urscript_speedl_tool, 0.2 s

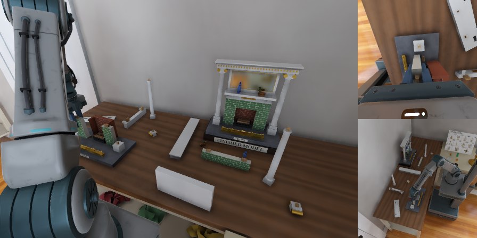R -460 413 651, 1 100 0, 40 0 92, 20. Base. Camera 525, -1 52 85, 100 2 0

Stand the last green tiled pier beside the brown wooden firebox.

speedl(in_tool([-0.001, 0.025, 0.004, 0.00, 0.02, 0.00]), a=5)
rq_move(255)
set_base([0.000, 0.000, 0.00])
